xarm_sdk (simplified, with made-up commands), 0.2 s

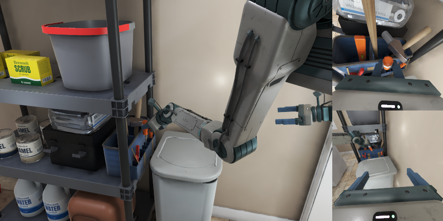R 375 -301 838, 82 50 -27, 53 -85 4, 110. L 732 167 758, 80 22 -56, 41 -88 23, 27. Camera -180 614 1297, 78 -47 -42, -52 -85 0
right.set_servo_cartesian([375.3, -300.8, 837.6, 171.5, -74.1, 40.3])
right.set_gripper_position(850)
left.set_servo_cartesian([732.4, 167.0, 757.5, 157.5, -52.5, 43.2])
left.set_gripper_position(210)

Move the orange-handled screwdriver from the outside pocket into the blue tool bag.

right.set_servo_cartesian([375.5, -300.9, 837.5, 171.2, -74.1, 40.5])
left.set_servo_cartesian([725.2, 168.0, 783.9, 161.7, -55.8, 32.9])
left.set_gripper_position(0)
